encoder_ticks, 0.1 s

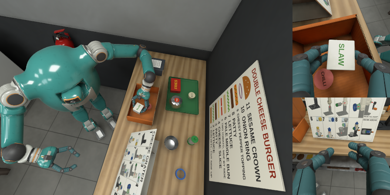R joints 34 43 6 133 66 -83 94, 465 -172 201, 60 59 -54, 70 -72 0, 31, tips 0 -25 146, 12 24 147, -12 24 147. L joints 16 68 2 121 94 -76 54, 390 272 72, 21 -56 -80, -94 -35 0, 50, tips 0 34 145, 12 -34 147, -12 -33 146. Torso joints 467. Base. Camera 708 53 959, -35 31 -89, 63 78 3
2430,2538,2120,3564,2796,1107,3114,31,0,-25,146,12,24,147,-12,24,147,2227,2817,2069,3423,3112,1187,2664,50,0,34,145,12,-34,147,-12,-33,146,467,0,0,2048

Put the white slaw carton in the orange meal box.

2430,2538,2120,3564,2796,1107,3114,32,0,-25,146,12,24,147,-12,24,147,2209,2796,2046,3413,3080,1209,2643,35,0,24,143,12,-27,146,-12,-27,146,467,0,0,2048
